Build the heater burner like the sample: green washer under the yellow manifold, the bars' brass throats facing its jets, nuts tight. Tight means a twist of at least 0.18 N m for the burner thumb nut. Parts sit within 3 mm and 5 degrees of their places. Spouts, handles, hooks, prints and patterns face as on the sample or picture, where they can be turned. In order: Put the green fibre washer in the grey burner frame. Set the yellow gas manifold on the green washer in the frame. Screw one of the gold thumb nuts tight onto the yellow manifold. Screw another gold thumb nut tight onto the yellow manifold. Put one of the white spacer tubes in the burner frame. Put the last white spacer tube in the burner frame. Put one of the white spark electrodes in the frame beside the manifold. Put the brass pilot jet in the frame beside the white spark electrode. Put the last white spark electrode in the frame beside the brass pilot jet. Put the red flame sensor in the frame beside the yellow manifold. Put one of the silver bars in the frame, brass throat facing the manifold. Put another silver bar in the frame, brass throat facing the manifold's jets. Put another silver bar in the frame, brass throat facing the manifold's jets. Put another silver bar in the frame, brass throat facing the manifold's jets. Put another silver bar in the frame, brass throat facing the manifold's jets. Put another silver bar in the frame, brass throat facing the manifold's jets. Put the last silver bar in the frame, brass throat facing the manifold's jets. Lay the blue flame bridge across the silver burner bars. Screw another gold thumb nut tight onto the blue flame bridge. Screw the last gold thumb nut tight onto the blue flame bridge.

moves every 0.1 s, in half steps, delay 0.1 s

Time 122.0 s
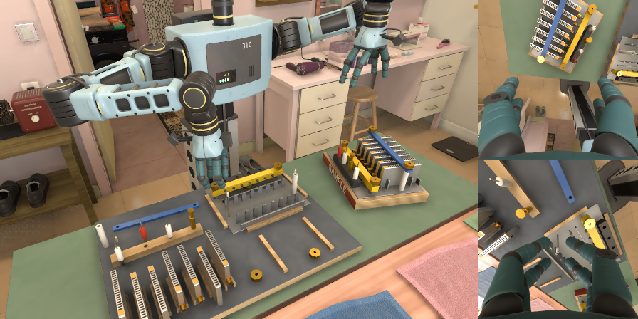C534 R477618399509600500513499599022t519481631i519519631m481519631r481481631e396571422 L586581468500600500415500447112t519566631i519434631m481434631r481566631e606552538

R352510452
R354508453
R352508455
R354508453497500503500
R355510455e465492558
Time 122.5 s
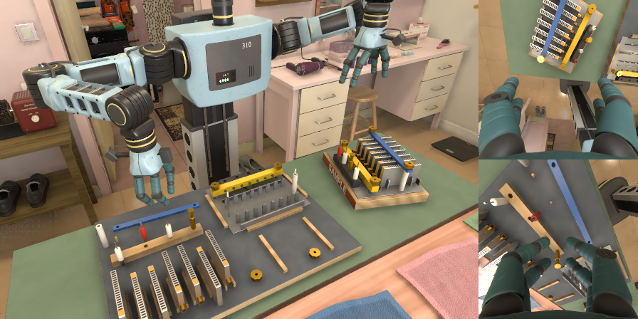C534 R448620389510600500513499599022t519481631i519519631m481519631r481481631e383568436 L586581468500600500415500447112t519566631i519434631m481434631r481566631e606552538

R369512459e475498545
R389518465
R427524478
R460528489
R487520497
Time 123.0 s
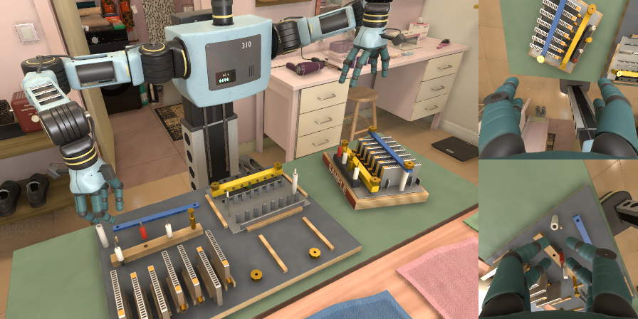C534 R422624379509600499513500599022t519481631i519519631m481519631r481481631e377567446 L586581468500600500415500447112t519566631i519434631m481434631r481566631e606552537

R498510501
hold
hold
hold
hold
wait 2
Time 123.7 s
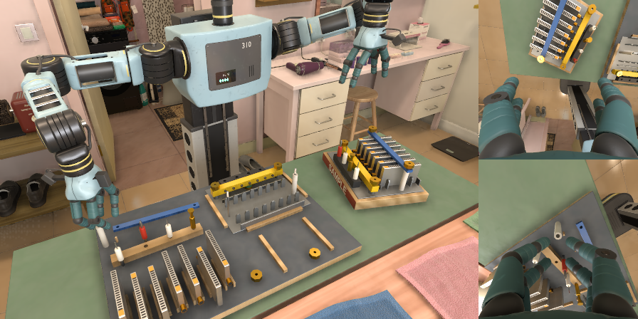C534 R421626379508600499513500599022t519481631i519519631m481519631r481481631e377567446 L586581468500600500415500447112t519566631i519434631m481434631r481566631e606552537

hold
R501508504
R503520503
R501530502
R501532502
R500526503
R500518503t500505500i500495500m500495500r500505500
